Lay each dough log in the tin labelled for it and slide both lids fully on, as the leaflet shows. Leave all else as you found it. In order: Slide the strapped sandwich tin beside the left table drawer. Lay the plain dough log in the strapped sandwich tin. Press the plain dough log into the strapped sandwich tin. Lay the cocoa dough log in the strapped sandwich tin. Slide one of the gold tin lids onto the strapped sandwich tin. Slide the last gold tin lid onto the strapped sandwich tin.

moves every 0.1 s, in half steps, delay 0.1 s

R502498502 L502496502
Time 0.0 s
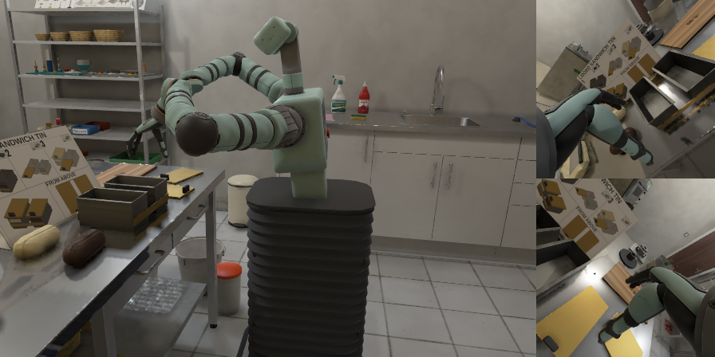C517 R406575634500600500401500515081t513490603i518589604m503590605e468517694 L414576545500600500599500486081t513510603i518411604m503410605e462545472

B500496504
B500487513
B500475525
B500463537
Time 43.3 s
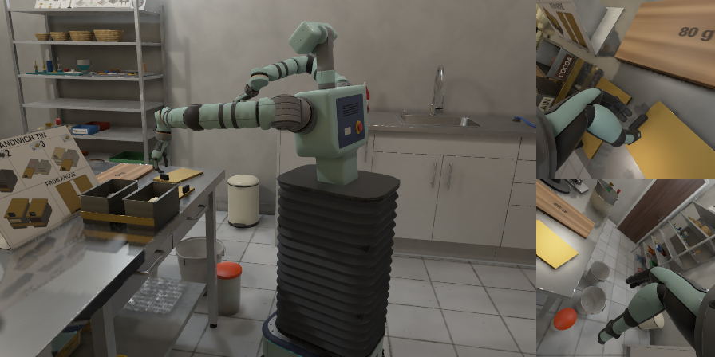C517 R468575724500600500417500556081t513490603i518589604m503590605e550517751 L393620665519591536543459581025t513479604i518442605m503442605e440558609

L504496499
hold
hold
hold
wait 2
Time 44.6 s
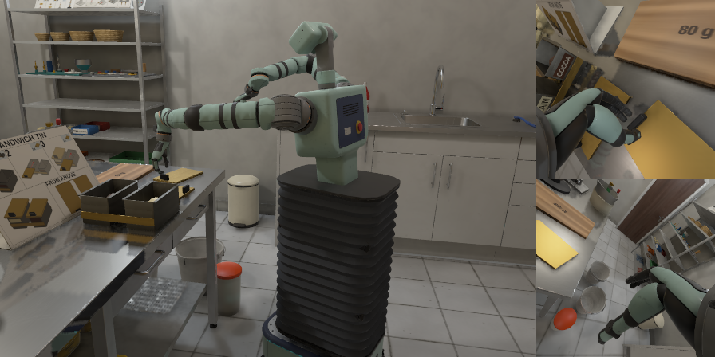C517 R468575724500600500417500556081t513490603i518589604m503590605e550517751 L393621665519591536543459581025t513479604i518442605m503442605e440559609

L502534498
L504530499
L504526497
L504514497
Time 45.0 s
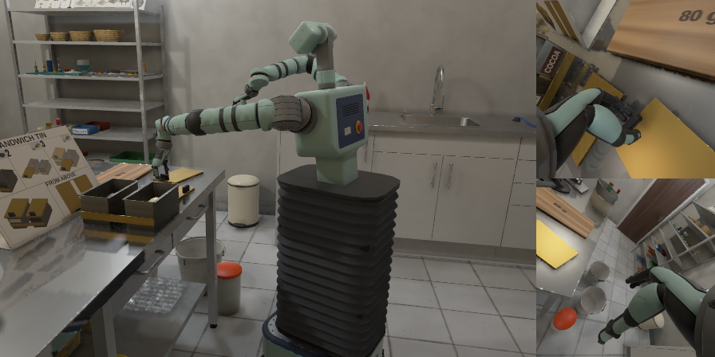C517 R468575724500600500417500556081t513490603i518589604m503590605e550517751 L393629665519591536543459581025t513479604i518442605m503442605e441563611

hold
hold
Lt500498500i500502500m500503500
Lt500495500i500505500m500505500
Lm500505500
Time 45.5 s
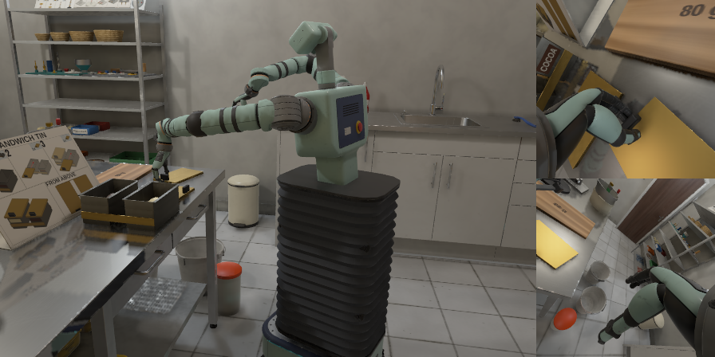C517 R468575724500600500417500556081t513490603i518589604m503590605e550517751 L393630665519591536543459581023t513479604i518443605m503443605e441564611

Lt500496500i500505500m500505500
Lt500496500i500505500m500505500
Li500505500m500505500
Lt500501500i500505500m500501500
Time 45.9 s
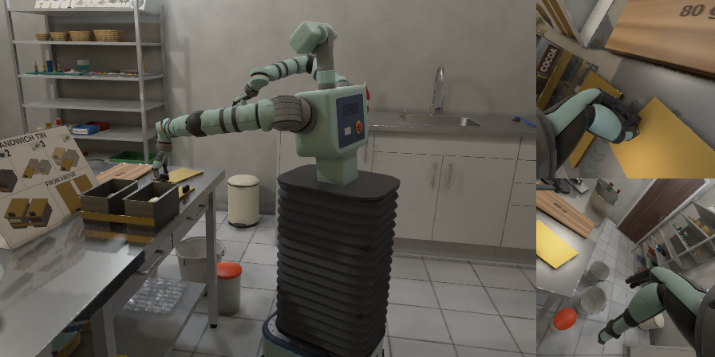C517 R468575724500600500417500556081t513490603i518589604m503590605e550517751 L393630665519591536543459581013t513474605i518449606m503449606e441564611

Lt500496499i500502499m500502499
Lt501489497i500504498m500503498
Lt501485495i499507497m500504498
hold
Lt501487496i499508497m501505498
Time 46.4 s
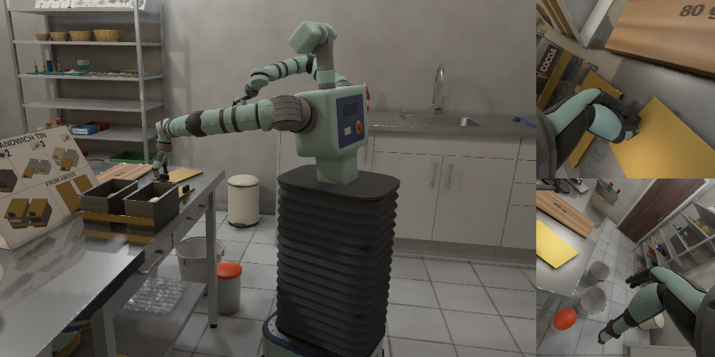C517 R468575724500600500417500556081t513490603i518589604m503590605e550517751 L393631665519591536543459581010t513473604i518450605m503450605e441564611

Lm501506498
hold
hold
L504478499
L504460499
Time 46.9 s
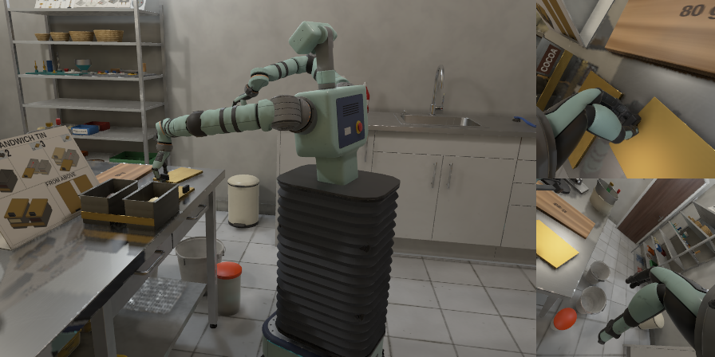C517 R468575724500600500417500556081t513490603i518589604m503590605e550517751 L393630665519591536543460581010t513473604i517450605m504450606e441564611

L504442497500502500500
L505430495500508500500
L509434495502516500500
L511446490502524498500
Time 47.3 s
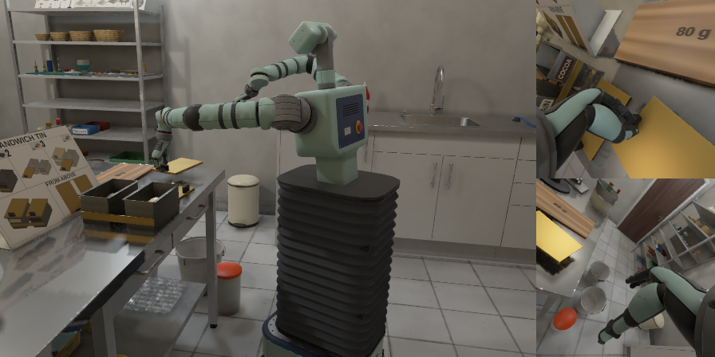C517 R468575724500600500417500556081t513490603i518589604m503590605e550517751 L394618665520592535547460579009t513473604i517451605m504451605e440558608

L511460490500528498500
L511470490500532500500
L513480490500534500500
L515486490500536500500
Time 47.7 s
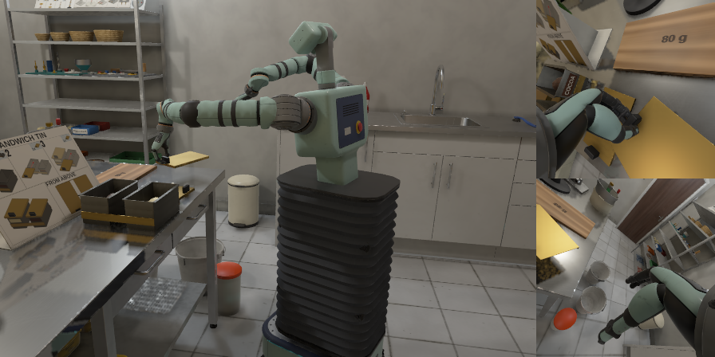C517 R468575724500600500417500556081t513490603i518589604m503590605e550517751 L396611663527592529563460566009t513473604i517451605m504451605e439554602

L515490490502536500500
L515490490502536498500
L513490488500536498500
L515490490500536500500
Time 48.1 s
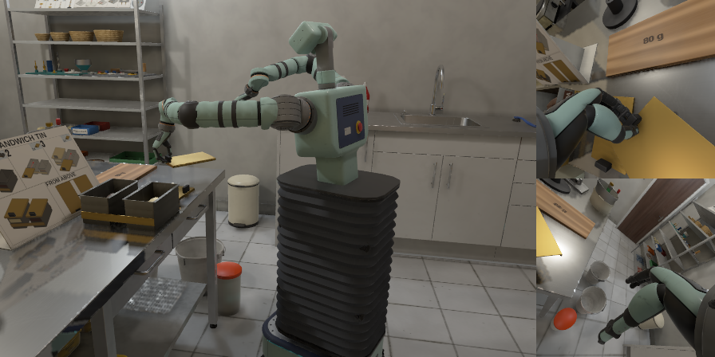C517 R468575724500600500417500556081t513490603i518589604m503590605e550517751 L399609661535592520579460547009t513473604i517451605m504451605e438554596

L515490490500536500500
L515492490500536498500
L515490490502534498500
L515490490502534500500
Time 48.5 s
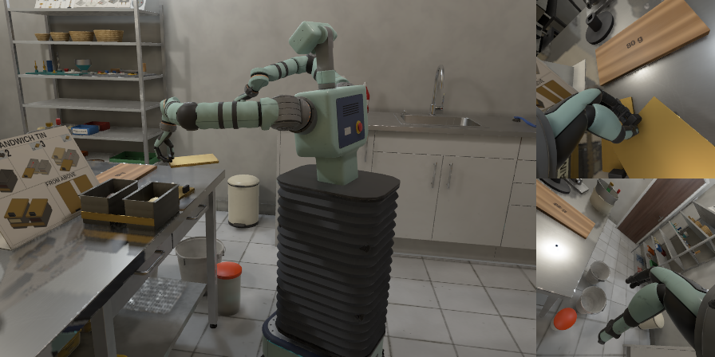C517 R468575724500600500417500556081t513490603i518589604m503590605e550517751 L402608658539592510589460523009t513473604i517451605m504451605e438555591

L515490490500536500500
L515490492500536498500
L515490492500536498500
L515490490500536498500
